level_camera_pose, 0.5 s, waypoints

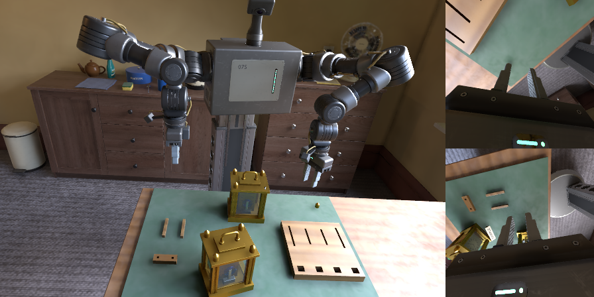R -120 526 835, 0 100 0, -5 0 100, 23. L 367 626 889, -1 100 0, -52 0 85, 34. Base. Camera 765, 3 50 87, 100 -7 0
R470632459500600500495500600023 L592657472499600500448500585034 B500500500

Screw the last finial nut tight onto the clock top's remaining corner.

L605674473500600500407500537034
